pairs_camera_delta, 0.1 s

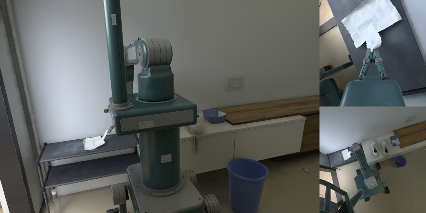R -328 160 1416, -57 81 13, 6 -12 99, 0. Base. Camera 1052, -3 -96 -29

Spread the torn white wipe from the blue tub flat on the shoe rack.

position x=+34 y=+26 z=+15 rotation rx=+6.6 ry=-2.9 rz=-1.9 grip=-1 | base forward=+0 left=+0 turn_left=+0.0
